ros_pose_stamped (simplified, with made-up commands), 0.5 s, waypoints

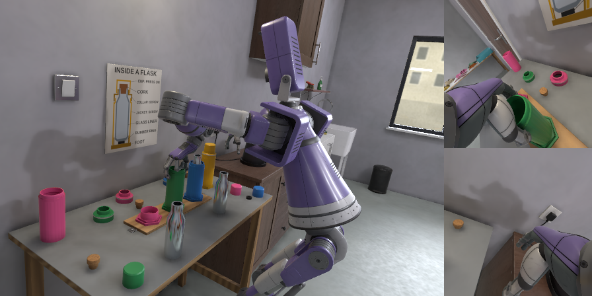R 468 -351 173, 1 -1 -100, 93 -36 1, 85, tips 14 -3 124, 24 96 126, 7 97 125, -10 40 66. L 436 181 163, 1 0 -100, -26 -96 0, 67, tips 15 -7 124, 24 -89 125, 7 -89 125, -10 -40 65. Base. Camera -246 1052 571, 47 -85 -24, -85 -51 13
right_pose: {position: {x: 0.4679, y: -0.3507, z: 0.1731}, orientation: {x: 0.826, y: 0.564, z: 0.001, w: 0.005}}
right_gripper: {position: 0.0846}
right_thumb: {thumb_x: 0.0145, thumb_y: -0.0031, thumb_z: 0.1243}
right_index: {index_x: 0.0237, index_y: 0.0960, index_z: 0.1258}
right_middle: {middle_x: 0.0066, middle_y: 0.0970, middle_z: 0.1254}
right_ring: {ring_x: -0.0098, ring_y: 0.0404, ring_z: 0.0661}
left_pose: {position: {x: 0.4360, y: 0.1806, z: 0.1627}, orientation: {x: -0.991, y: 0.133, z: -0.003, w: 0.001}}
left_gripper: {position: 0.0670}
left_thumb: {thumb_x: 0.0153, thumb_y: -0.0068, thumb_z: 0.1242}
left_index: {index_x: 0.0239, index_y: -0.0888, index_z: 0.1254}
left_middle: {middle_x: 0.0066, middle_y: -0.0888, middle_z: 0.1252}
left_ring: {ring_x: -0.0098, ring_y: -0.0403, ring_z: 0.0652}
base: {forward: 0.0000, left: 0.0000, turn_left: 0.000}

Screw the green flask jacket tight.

right_pose: {position: {x: 0.4679, y: -0.3507, z: 0.1733}, orientation: {x: 0.826, y: 0.564, z: 0.001, w: 0.005}}
right_thumb: {thumb_x: 0.0145, thumb_y: -0.0030, thumb_z: 0.1243}
right_index: {index_x: 0.0242, index_y: 0.0954, index_z: 0.1257}
right_middle: {middle_x: 0.0066, middle_y: 0.0971, middle_z: 0.1254}
right_ring: {ring_x: -0.0098, ring_y: 0.0402, ring_z: 0.0657}
left_pose: {position: {x: 0.4369, y: 0.1818, z: 0.1619}, orientation: {x: -0.937, y: 0.350, z: -0.002, w: 0.000}}
left_gripper: {position: 0.0503}
left_thumb: {thumb_x: 0.0164, thumb_y: -0.0328, thumb_z: 0.1215}
left_index: {index_x: 0.0228, index_y: -0.0771, index_z: 0.1254}
left_middle: {middle_x: 0.0059, middle_y: -0.0756, middle_z: 0.1232}
left_ring: {ring_x: -0.0098, ring_y: -0.0403, ring_z: 0.0595}
